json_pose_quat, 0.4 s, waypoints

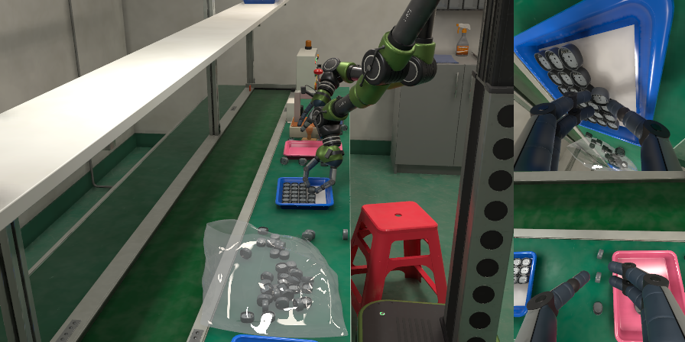R 469 -353 151, 52 7 -85, 14 -99 0, 26, tips 0 -22 145, 12 21 147, -12 21 147. L 410 -56 34, 43 37 -82, -90 28 -35, 19, tips 0 19 145, 12 -20 146, -12 -14 145. Base. Camera 304 1668 749, 16 -92 -36, -99 -16 -2
{"right": {"position": [0.469, -0.353, 0.151], "rotation": [0.020, -0.960, -0.067, -0.272], "gripper": 0.026, "thumb": [0.000, -0.022, 0.145], "index": [0.012, 0.021, 0.147], "middle": [-0.012, 0.021, 0.147]}, "left": {"position": [0.410, -0.056, 0.034], "rotation": [0.299, -0.601, 0.741, 0.007], "gripper": 0.019, "thumb": [0.000, 0.019, 0.145], "index": [0.012, -0.020, 0.146], "middle": [-0.012, -0.014, 0.145]}, "base": [0.000, 0.000, 0.000]}

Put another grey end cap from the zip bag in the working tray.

{"right": {"position": [0.468, -0.353, 0.151], "index": [0.012, 0.021, 0.146], "middle": [-0.012, 0.021, 0.146]}, "left": {"position": [0.410, -0.056, 0.029], "rotation": [0.298, -0.602, 0.741, 0.008], "gripper": 0.022, "thumb": [0.000, 0.022, 0.145], "index": [0.012, -0.022, 0.146], "middle": [-0.012, -0.016, 0.145]}}
